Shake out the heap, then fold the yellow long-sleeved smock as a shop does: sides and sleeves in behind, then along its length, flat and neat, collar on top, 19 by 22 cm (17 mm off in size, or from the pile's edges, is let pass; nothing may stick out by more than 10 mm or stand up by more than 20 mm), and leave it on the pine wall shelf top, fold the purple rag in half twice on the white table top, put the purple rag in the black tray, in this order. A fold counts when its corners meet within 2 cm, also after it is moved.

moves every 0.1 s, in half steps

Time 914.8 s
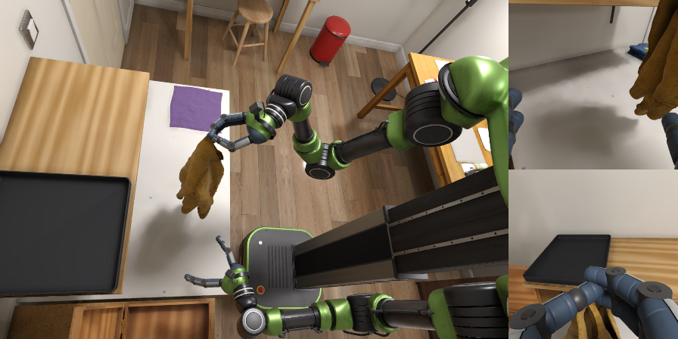C562 R520658342408531477476500597000t500501640i512501643m488504646e620709360 L528743281424534555558500581126t500575645i512426647m488426647e646713243

hold
hold
hold
hold
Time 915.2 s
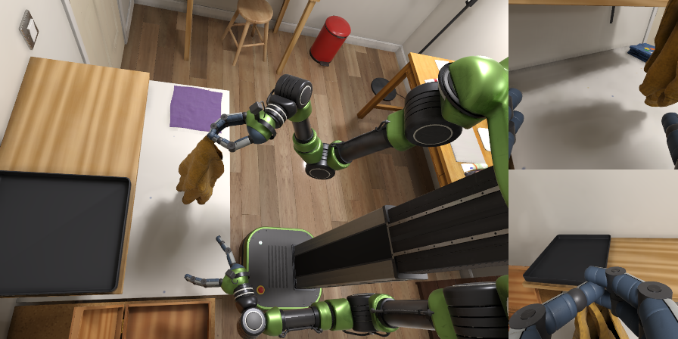C562 R521658342408531477476500597000t500501640i512501643m488504646e620709360 L528743281424534555558500581126t500575645i512426647m488426647e646713243

R502500499
hold
hold
hold
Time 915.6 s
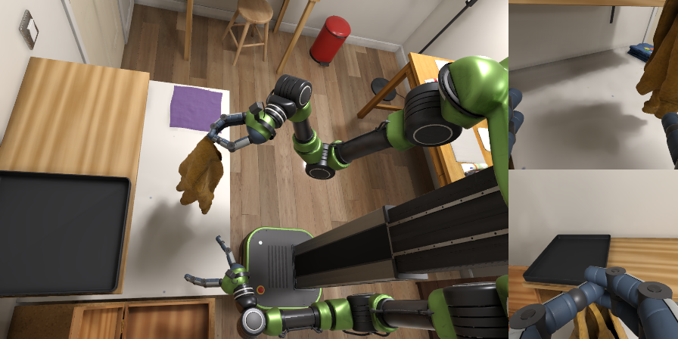C562 R520659342408531477476500597000t500501640i512501643m488504646e620709360 L528743281424534555558500581126t500575645i512426647m488426647e646713243

hold
hold
hold
hold
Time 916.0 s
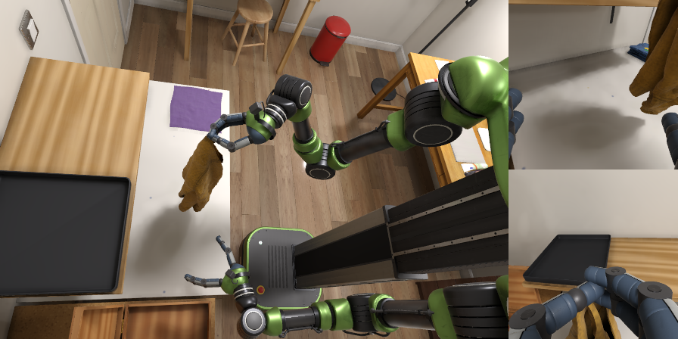C562 R520659342408531477476500597000t500501640i512501643m488504646e620709360 L528743281424534555558500581126t500575645i512426647m488426647e646713243

hold
hold
hold
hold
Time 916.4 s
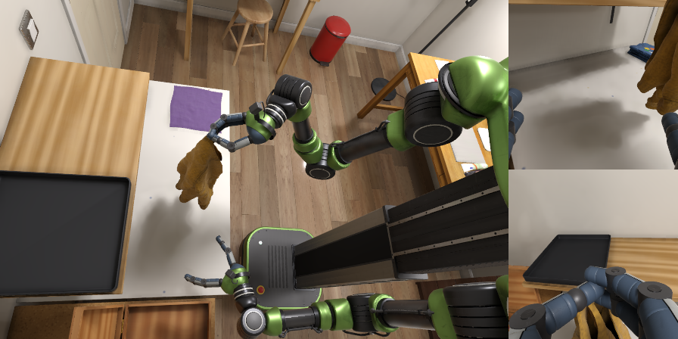C562 R520659342408531477476500597000t500501640i512501643m488504646e620709360 L528743281424534555558500581126t500575645i512426647m488426647e646713243

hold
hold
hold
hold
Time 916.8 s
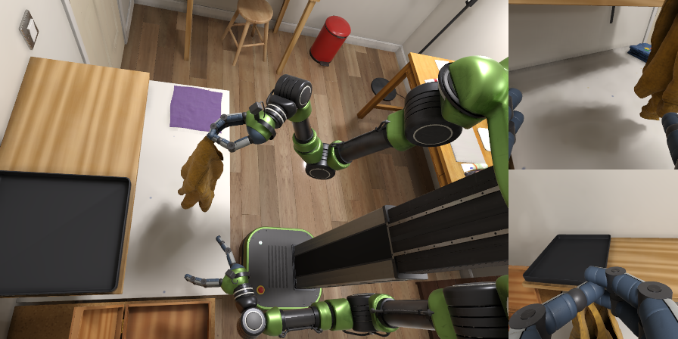C562 R520659342408531477476500597000t500501640i512501643m488504646e620709360 L528743281424534555558500581126t500575645i512426647m488426647e646713243

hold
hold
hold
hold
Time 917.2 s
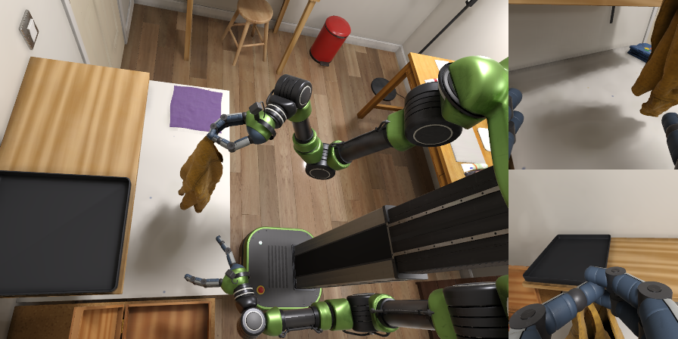C562 R520659342408531477476500597000t500501640i512501643m488504646e620709360 L528743281424534555558500581126t500575645i512426647m488426647e646713243

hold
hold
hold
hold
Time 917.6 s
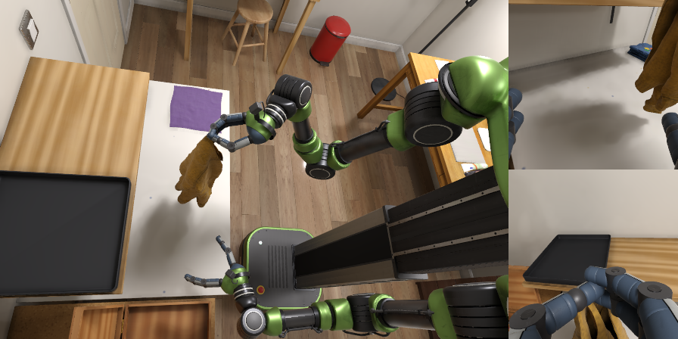C562 R520659342408531477476500597000t500501640i512501643m488504646e620709360 L528743281424534555558500581126t500575645i512426647m488426647e646713243

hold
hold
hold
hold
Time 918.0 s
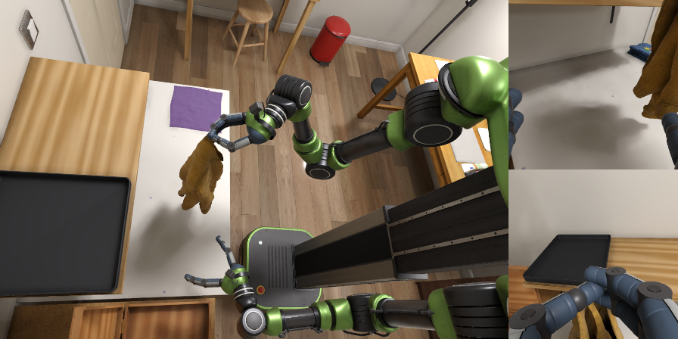C562 R520659342408531477476500597000t500501640i512501643m488504646e620709360 L528743281424534555558500581126t500575645i512426647m488426647e646713243

Rm500480488
hold
hold
hold
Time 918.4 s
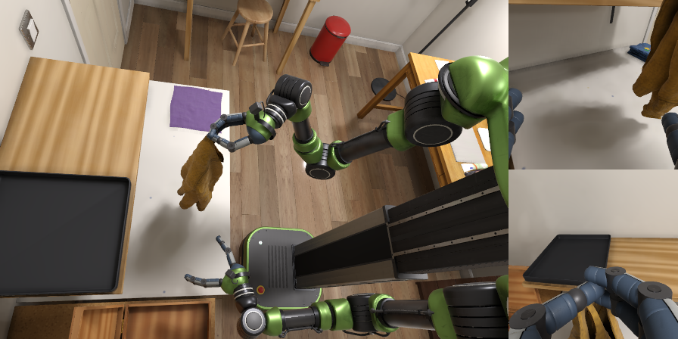C562 R520659342408531477476500597000t500501640i512501643m488504646e620709360 L528743281424534555558500581126t500575645i512426647m488426647e646713243

hold
hold
hold
hold
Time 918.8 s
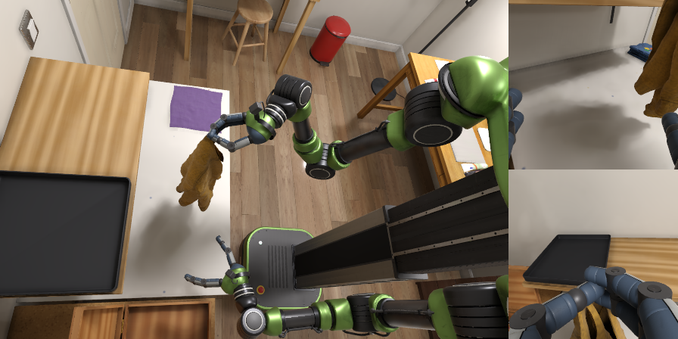C562 R520659342408531477476500597000t500501640i512501643m488504646e620709360 L528743281424534555558500581126t500575645i512426647m488426647e646713243

hold
hold
hold
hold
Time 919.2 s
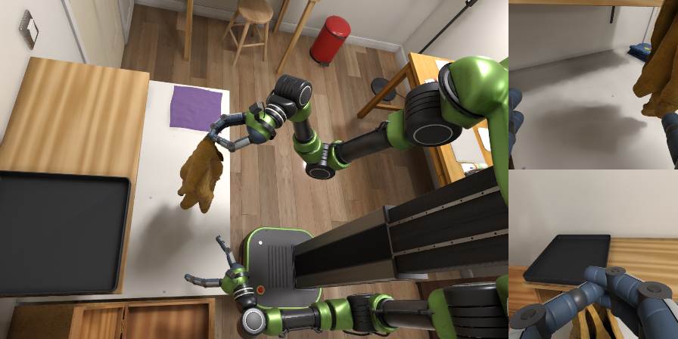C562 R520659342408531477476500597000t500502640i512501643m488504646e620709360 L528743281424534555558500581126t500575645i512426647m488426647e646713243

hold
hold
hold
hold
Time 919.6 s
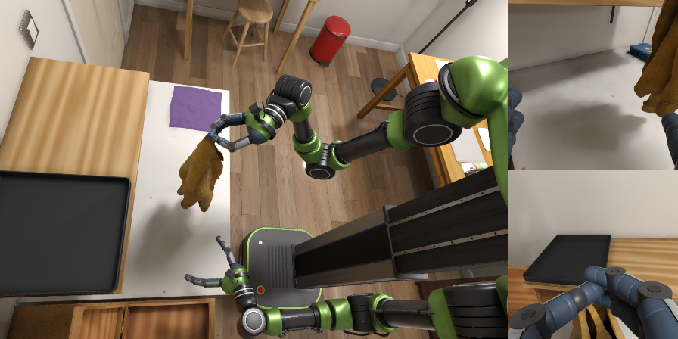C562 R520659342408531477476500597000t500502640i512501643m488504646e620709360 L528743281424534555558500581126t500575645i512426647m488426647e646713243

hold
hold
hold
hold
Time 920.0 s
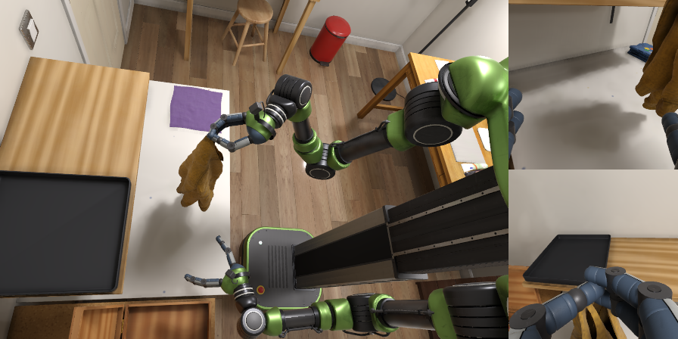C562 R520659342408531477476500597000t500502640i512501643m488504646e620709360 L528743281424534555558500581126t500575645i512426647m488426647e646713243

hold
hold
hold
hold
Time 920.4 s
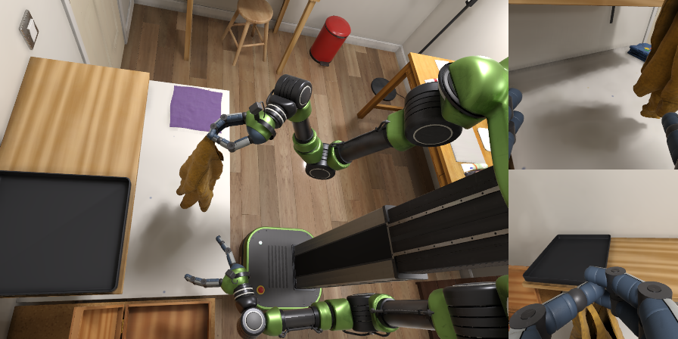C562 R520659342408531477476500597000t500502640i512501643m488504646e620709360 L528743281424534555558500581126t500575645i512426647m488426647e646713243

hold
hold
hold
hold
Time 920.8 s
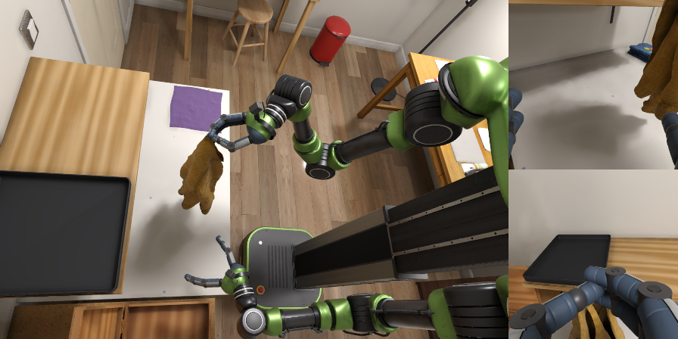C562 R520659342408531477476500597000t500502640i512501643m488504646e620709360 L528743281424534555558500581126t500575645i512426647m488426647e646713243

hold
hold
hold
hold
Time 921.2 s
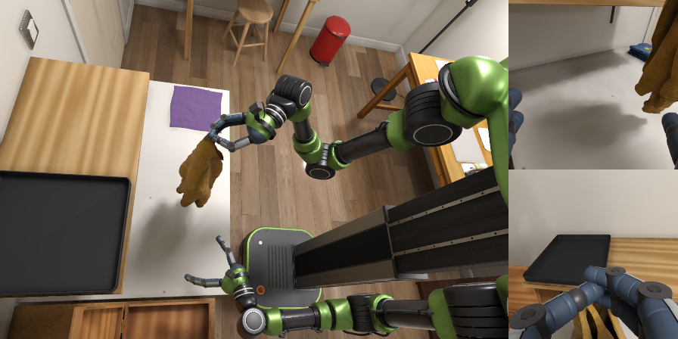C562 R520659342408531477476500597000t500502640i512501643m488504646e620709360 L528743281424534555558500581126t500575645i512426647m488426647e646713243

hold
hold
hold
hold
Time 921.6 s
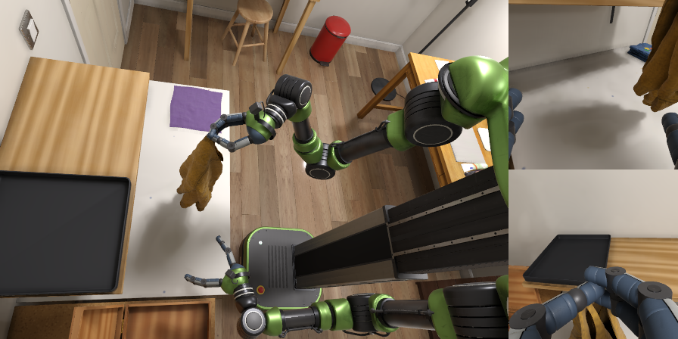C562 R520659342408531477476500597000t500502640i512501643m488504646e620709360 L528743281424534555558500581126t500575645i512426647m488426647e646713243

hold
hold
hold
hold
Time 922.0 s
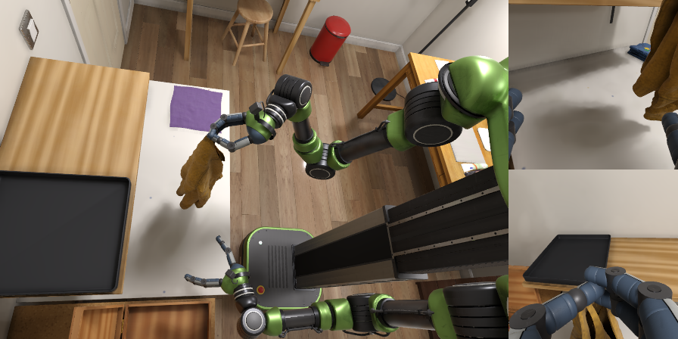C562 R520659342408531477476500597000t500501640i512501643m488504646e620709360 L528743281424534555558500581126t500575645i512426647m488426647e646713243

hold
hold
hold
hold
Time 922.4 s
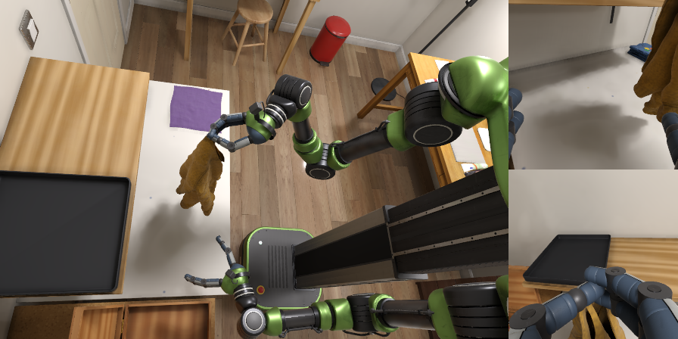C562 R520659342408531477476500597000t500502640i512501643m488504646e620709360 L528743281424534555558500581126t500575645i512426647m488426647e646713243

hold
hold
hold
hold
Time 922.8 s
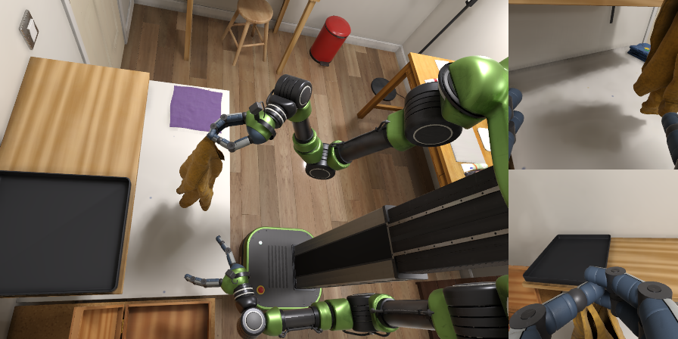C562 R520659342408531477476500597000t500502640i512501643m488504646e620709360 L528743281424534555558500581126t500575645i512426647m488426647e646713243

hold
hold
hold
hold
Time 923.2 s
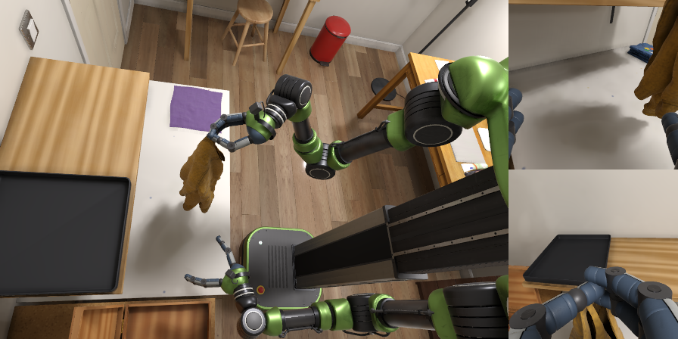C562 R520659342408531477476500597000t500502640i512501643m488504645e620709360 L528743281424534555558500581126t500575645i512426647m488426647e646713243

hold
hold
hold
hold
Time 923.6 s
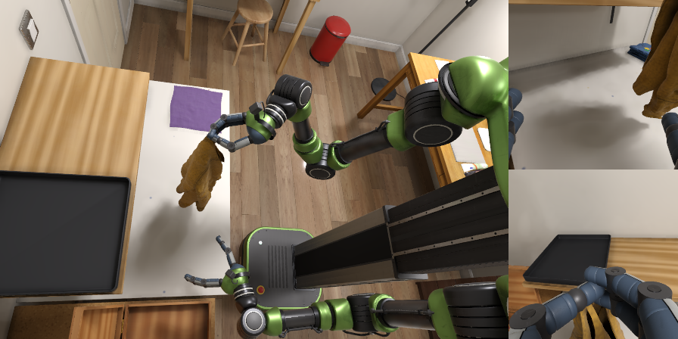C562 R520659342408531477476500597000t500502640i512501643m488504645e620709360 L528743281424534555558500581126t500575645i512426647m488426647e646713243

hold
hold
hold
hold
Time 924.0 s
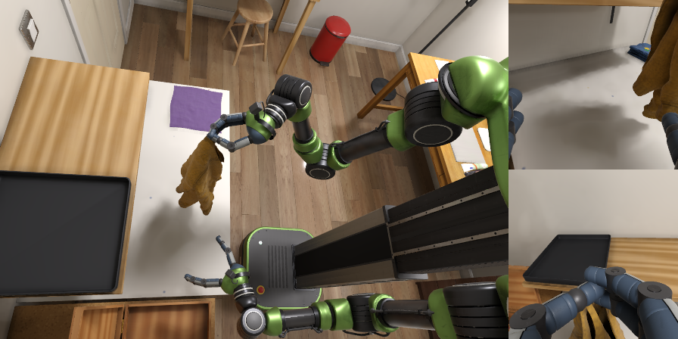C562 R520659342408531477476500597000t500502640i512501643m488504645e620709360 L528743281424534555558500581126t500575645i512426647m488426647e646713243

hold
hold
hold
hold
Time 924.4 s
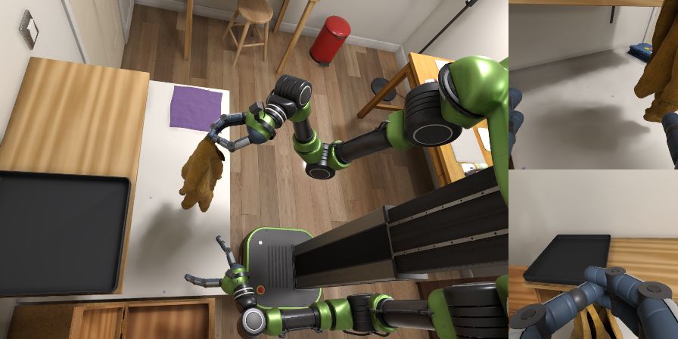C562 R520659342408531477476500597000t500502640i512501643m488504645e620709360 L528743281424534555558500581126t500575645i512426647m488426647e646713243

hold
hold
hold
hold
